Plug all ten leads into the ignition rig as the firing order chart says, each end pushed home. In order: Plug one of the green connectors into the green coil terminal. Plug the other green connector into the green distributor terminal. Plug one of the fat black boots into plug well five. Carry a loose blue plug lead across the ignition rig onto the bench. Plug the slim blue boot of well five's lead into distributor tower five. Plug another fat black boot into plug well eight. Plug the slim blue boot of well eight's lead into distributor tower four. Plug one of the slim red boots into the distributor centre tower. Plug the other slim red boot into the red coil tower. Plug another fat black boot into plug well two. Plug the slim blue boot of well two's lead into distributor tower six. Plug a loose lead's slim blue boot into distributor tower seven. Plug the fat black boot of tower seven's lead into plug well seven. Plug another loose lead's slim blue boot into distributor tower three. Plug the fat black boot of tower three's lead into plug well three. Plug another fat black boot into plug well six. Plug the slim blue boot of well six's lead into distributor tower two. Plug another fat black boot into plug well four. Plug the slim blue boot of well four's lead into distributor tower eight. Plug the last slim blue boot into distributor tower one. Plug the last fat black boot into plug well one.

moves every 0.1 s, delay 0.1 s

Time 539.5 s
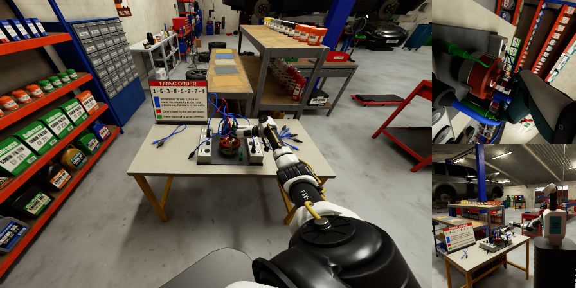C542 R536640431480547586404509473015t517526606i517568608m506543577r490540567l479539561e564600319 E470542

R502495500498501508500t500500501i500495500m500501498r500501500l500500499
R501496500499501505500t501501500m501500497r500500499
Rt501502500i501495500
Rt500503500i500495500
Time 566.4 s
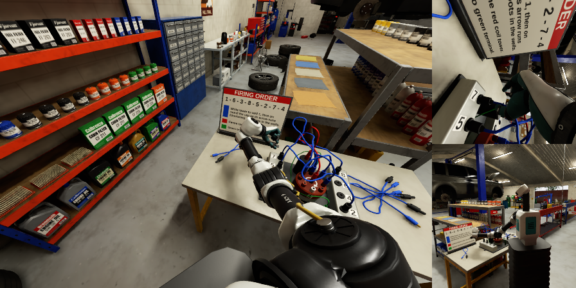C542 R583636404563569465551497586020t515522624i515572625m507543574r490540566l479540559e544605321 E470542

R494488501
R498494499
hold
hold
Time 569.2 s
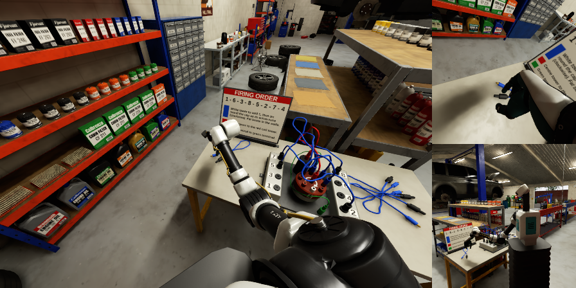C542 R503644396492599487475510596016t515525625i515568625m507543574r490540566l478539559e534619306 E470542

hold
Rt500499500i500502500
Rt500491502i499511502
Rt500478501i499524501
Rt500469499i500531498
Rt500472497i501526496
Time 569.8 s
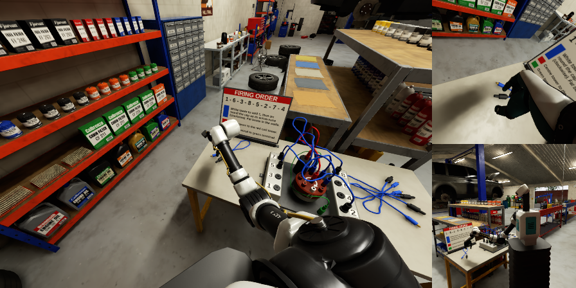C542 R503644396492599487475510596038t515511626i514585627m507543574r490540566l478539559e534619306 E470542

Ri501515497
hold
hold
hold
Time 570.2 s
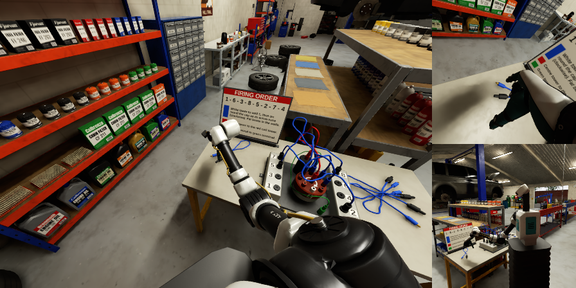C542 R503644396492599487475510596071t515488623i515606624m507543574r490540566l478539559e534619306 E470542

B502499497
B510497490
B520495480
B529492470
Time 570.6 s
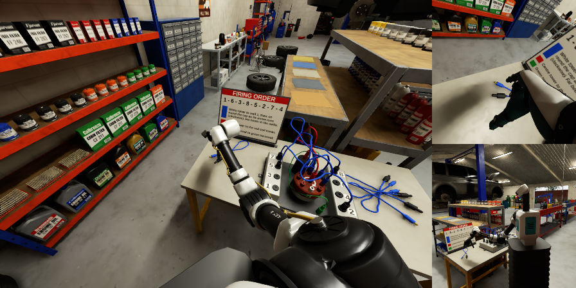C542 R502643397492599488475509596071t515488623i515606624m507543574r490540566l478539559e533619309 E470542

B535490463
B540488458
B540488458
B537489460
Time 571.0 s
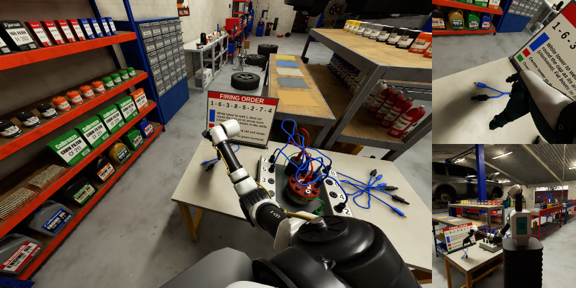C542 R503644396492599487475510596071t515488623i515606624m507543574r490540566l478539559e535619306 E470542

B531491467
B523493475
B514496485
hold
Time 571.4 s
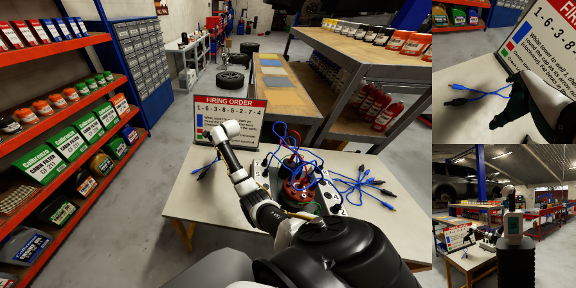C542 R503644395492599487475510596071t515488623i515606624m507543574r490540566l478539559e535620304 E470542

hold
hold
hold
hold
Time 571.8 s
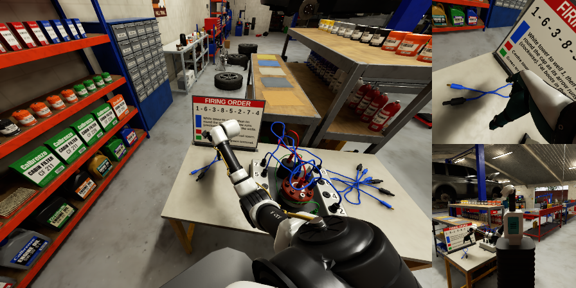C542 R503644397492599488475510596071t515488623i515606624m507543574r490540566l478539559e534619307 E470542

R497496501499499501500t500504501i500496501
R495494499t500511501i500488502
R490498498499497503500t500514501i500488501
R486505497498495504500t500512498i500486496
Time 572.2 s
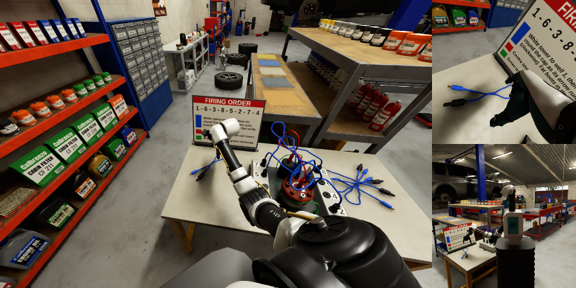C542 R501643396490599486473511596056t515498625i515595626m507543574r490540566l478539559e533619307 E470542

R484510498497495505500t500510493i500489490
R483511499497495505500t501512485i501487483
R483511499497495505500t501510484i501490486
R482510498497495505500t501511488i501490492
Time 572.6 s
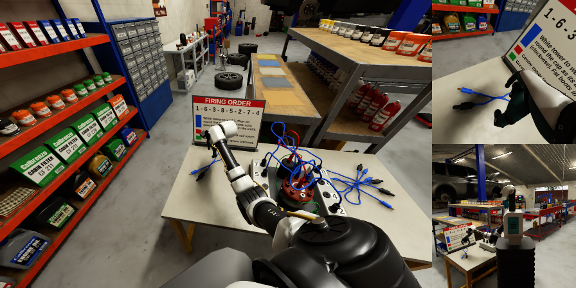C542 R494648396485597481465513593032t516513612i516578610m507543574r490540566l478539559e531618308 E470542

R483511498497495506500t500507496i499501500
R483512498497495506500t500508498i501495498m500500498r500500499l501500499
R484513498497495505500t501504500i501495500m500501500r500500501l501500500
R483512498497495505500i501494499
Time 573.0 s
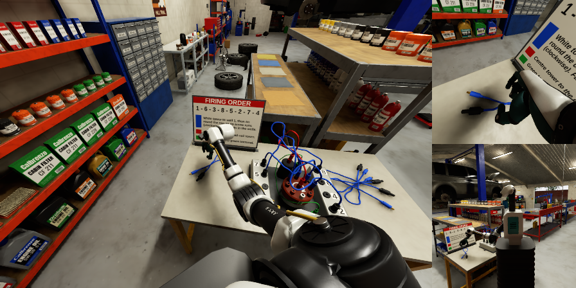C542 R487654396479594475457514589020t516522606i517572607m507543573r490540565l479539559e528616310 E470542

R483511498497495505500i500497501m500500501r500500501l500500501
R484510497498495505500t500501500
R484510497498495505500t500502500i500499500
R486513497498496504500t500507497i501491496m500500498r500500498l500500499
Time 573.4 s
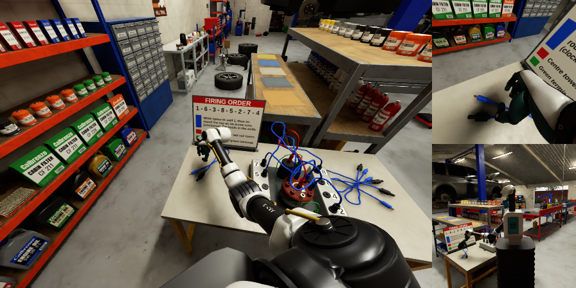C542 R480659395474592469449514585017t517524607i517569608m507543574r490540566l479539560e525613312 E470542

R489516497498497503500t500500499i500499500m499500500r500499500l500499500
R492518496t500499500i500502500r500499500
R496515496500499501500i499505502m500500501r500500501
R498510497t500499501
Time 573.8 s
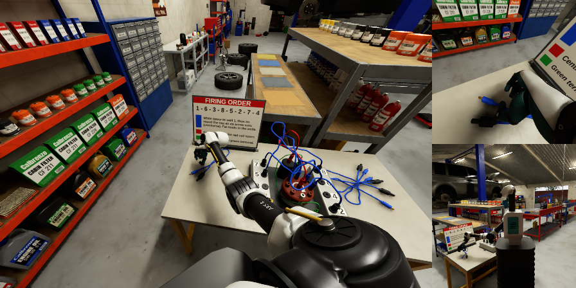C542 R476666394473590467446514583016t517525606i517569607m506543574r490540566l478538560e522612313 E470542

R499504498l500501500
hold
hold
hold
R497503495
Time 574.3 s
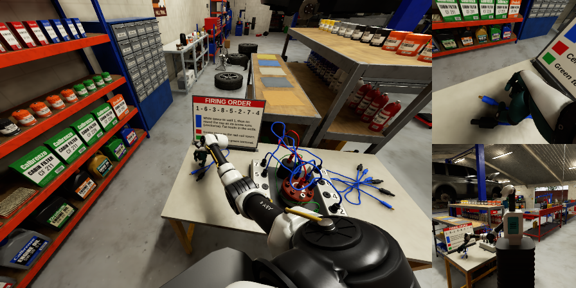C542 R476668394472590467446514583016t517525606i517569608m506543574r490540566l478539560e522612313 E470542

R493508491501501499500
R491513487
R490515487501500499500
R491517488500500499500
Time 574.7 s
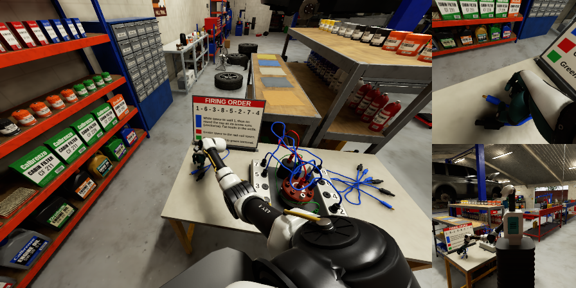C542 R473673390473591468447514584017t517525606i517569608m506543574r490540566l478539560e520614310 E470542

R493517491
R495515493
R497511495
R498505497
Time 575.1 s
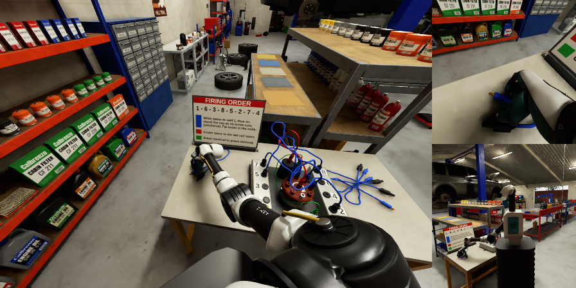C542 R471680388474591468447514584016t517525606i517569608m506543574r490540566l478539560e518615309 E470542

R500500498501500500500
hold
Rt501505500i501495500
hold
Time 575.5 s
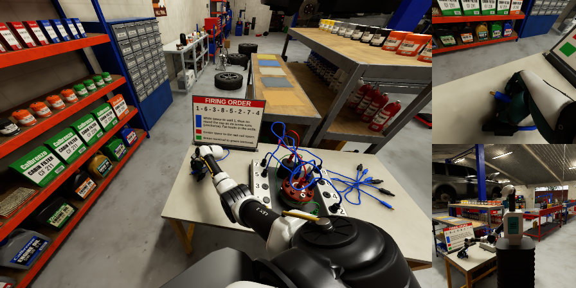C542 R471680388474591468447514584015t517525606i517568608m506543574r490540566l478539560e518615308 E470542

Ri500495500
R499498499t500502500i500495500
Ri501495500
Rt500502500i501495500
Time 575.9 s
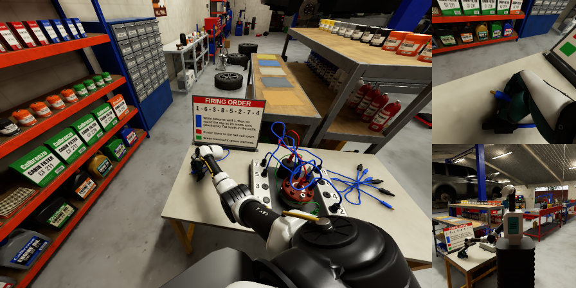C542 R471680388474591468447514584007t518530607i518562608m506543574r490540566l478539560e518615308 E470542

Rt500503500i501495500
Ri500497500
Rt500508496i501492495m500500499r500500498l501500499
Rt502517491i503484489m500500497r500500497l501500497
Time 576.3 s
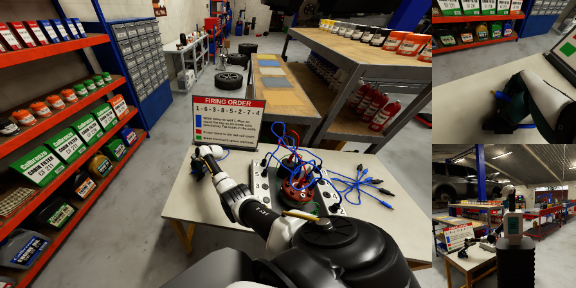C542 R471680388474591468447514584004t518532607i518559608m506543574r490540566l478539560e518615309 E470542

Rt503523485i505479483
Rt503522486i505479484m500500497r500500497l501500497
Rt503524486i505477484m500500497r500500497l501500498
Rt503523486m500500497l501500498
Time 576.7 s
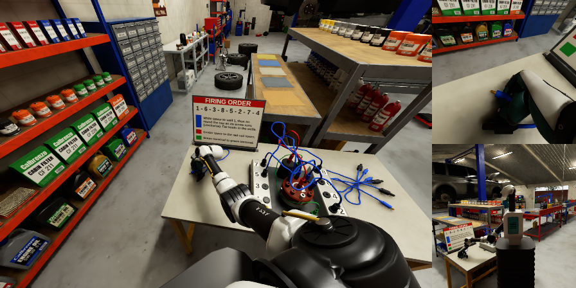C542 R471680388474591468447514584003t518533606i518559608m506544570r490540562l479539556e518615308 E470542

Ri506476483m500500497r500500497l500500498
Rt503523485m500500497l500500498
hold
Rm500500497r500501497l500501498
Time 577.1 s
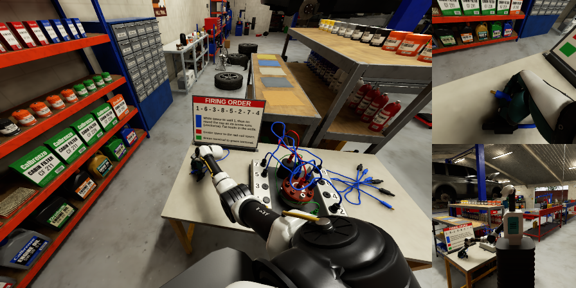C542 R471680388474591468447514584003t518533606i518559609m507544566r490540559l479540554e518615309 E470542

R500499498
hold
Ri506476482m500501498r499501499l500501499
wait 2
R500487499r500501499l500501499
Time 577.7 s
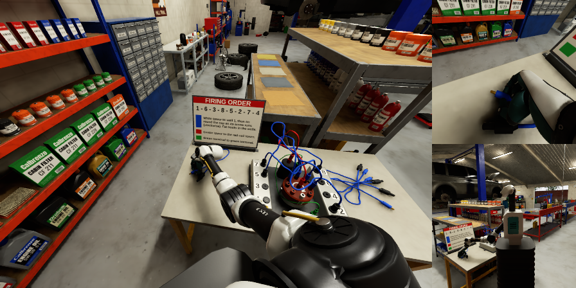C542 R471680388474591468447514584003t518533606i518559609m507545563r490541557l478541552e518615308 E470542

R500473499
R504456500501500500500
R509447500502500499500
R516444500507499497500
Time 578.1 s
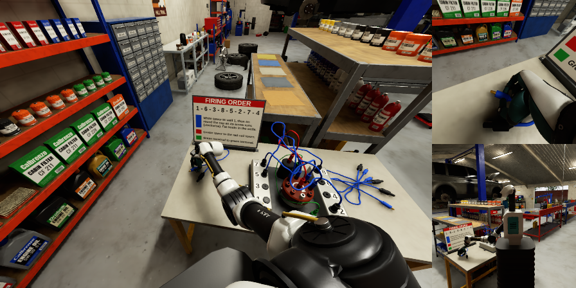C542 R472669388474591469447513584003t517533607i518559609m507545563r490542556l478542551e522618306 E470542

R520445500511499496500
R526449500512499495500
R530452499512499495500
R532458497512499491500
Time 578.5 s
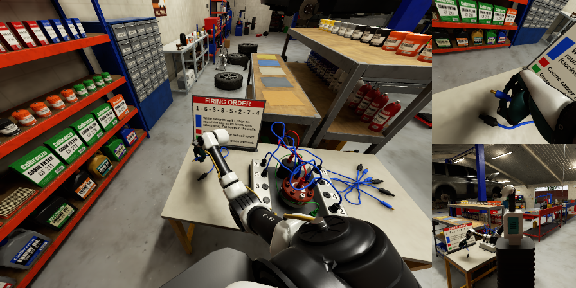C542 R481648389480596483447504585003t518533607i518558609m507545563r490542556l478542551e529621304 E470542

R532464495511500487500
R530470494511502485500
R530474493511503484500
R531477492510503483500
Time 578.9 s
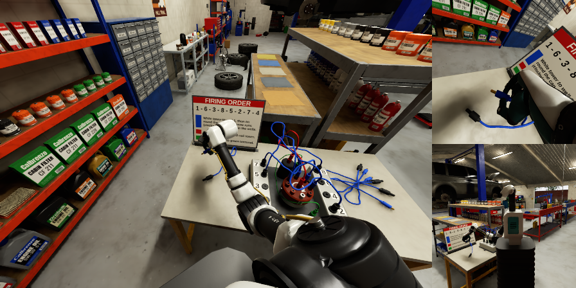C542 R495634388497600499449499586003t518533607i518558609m507545563r490542556l478542551e533623301 E470542

R531480491509503482500
R532482489510503482500
R531485487510503482500
R531488485509505482500
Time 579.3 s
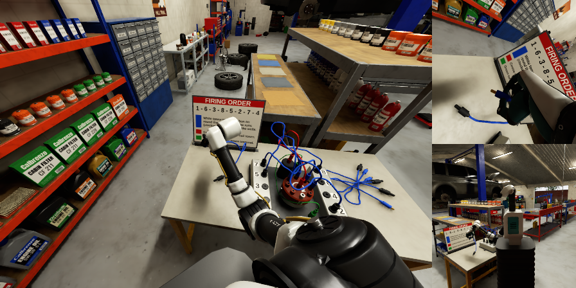C542 R509627384521597512453499588003t518533607i518558609m507545563r490542556l478542551e533625297 E470542

R532490483508508483500
R532493481507511484500
R532496479506512484500
R530498478505512484500
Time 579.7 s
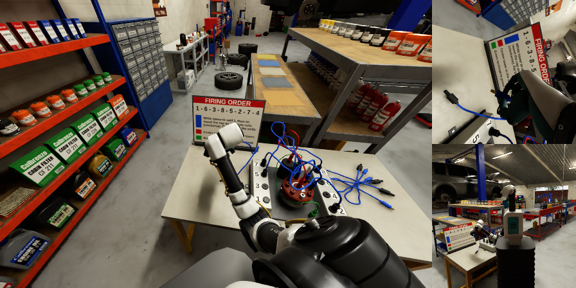C542 R523623378543588518463499593003t518533607i518558609m507545563r490542556l478542551e533629289 E470542

R530500477505512484500
R531503476504512483500i506476481r500501500
R533505475504511482500
R537507473503510482500
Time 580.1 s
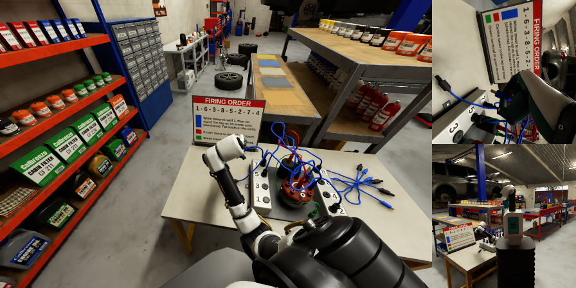C542 R537624368564575514479500598003t518533607i518558609m507545563r490542556l478542551e535633279 E470542

R541509472503509482500
R545511472502507483500
R547512474502505484500
R549512477501502487500
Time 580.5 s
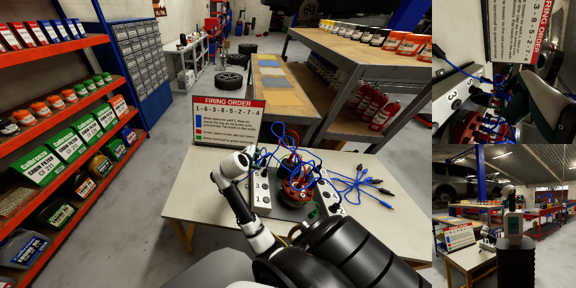C542 R554628357582557508490500600003t518533607i518558609m507545563r490543556l478542551e552634266 E470542

R551511480500498489500
R552510482499496491500
R550510484499496493500
R539508488
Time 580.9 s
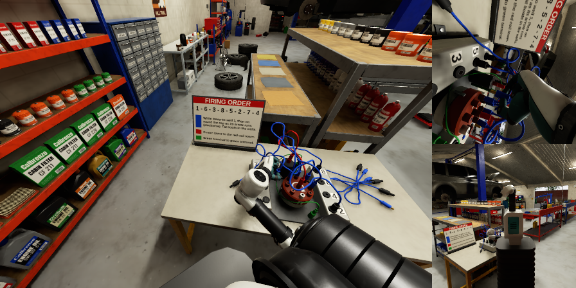C542 R575632349589545510488502599003t518533607i518558609m507545563r490543556l478542551e587618258 E470542

R526506492t503525484
R512502496
R503500499
hold
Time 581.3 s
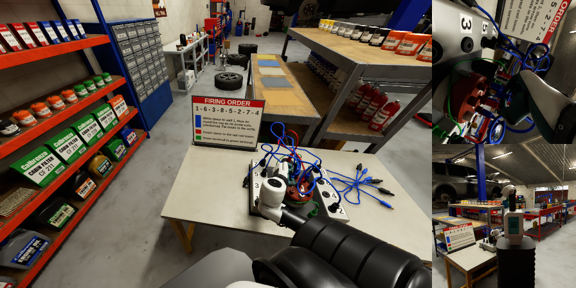C542 R585635346589543511486502599003t518534607i518558609m507545563r490543556l478542551e600605260 E470542

hold
hold
hold
hold
R498500501
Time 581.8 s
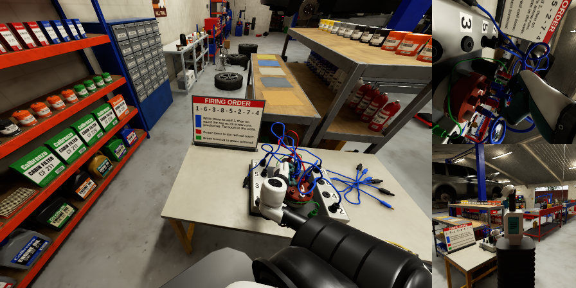C542 R585635346589543511487502599003t518534607i518558609m507545563r490543556l478542551e600605260 E470542

hold
hold
hold
R499501502499500496500
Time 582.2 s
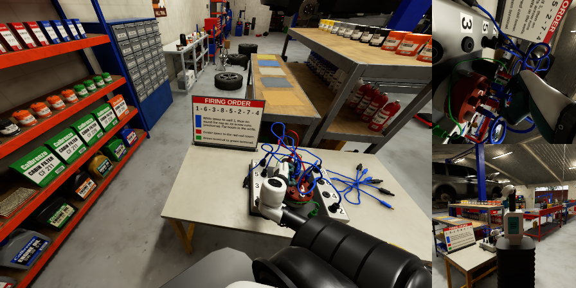C542 R585635346589543511487502599003t518534607i518558609m507545563r490543556l478542551e600606260 E470542

R498504504498500494500
R497507503499500495500
R497508501500500498500
R498507500
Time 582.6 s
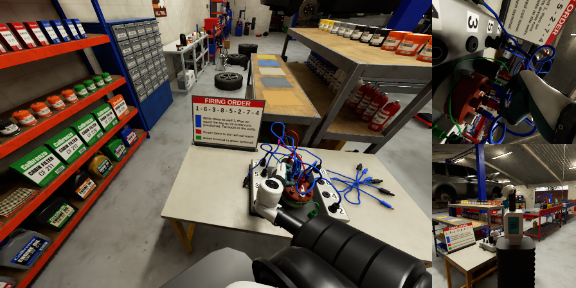C542 R585637347592538510487505599003t518534607i518558609m507545563r490543556l478542551e594613257 E470542

R499505501
R499504500
R500505500
R500505500
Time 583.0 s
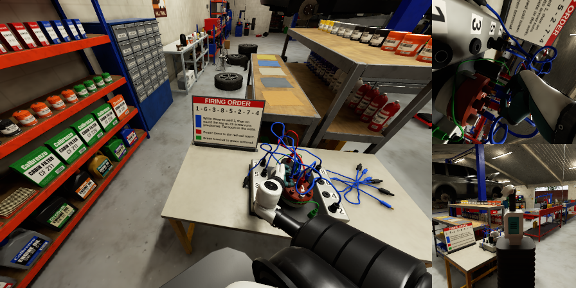C542 R585638347592538511487504599002t516534606i518559609m507545563r490543556l478542551e593614257 E470542

hold
hold
hold
hold
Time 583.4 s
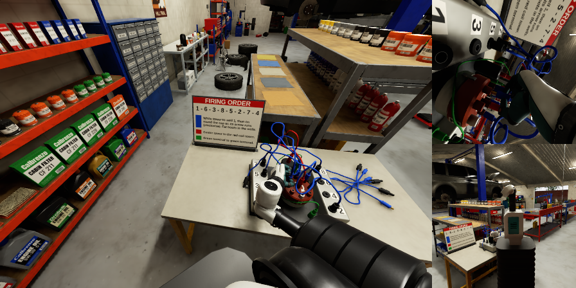C542 R585639347592538511487504599002t515534606i518558609m507545563r490543556l478542551e593614257 E470542

hold
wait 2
R500503499
R500501499
R499496499
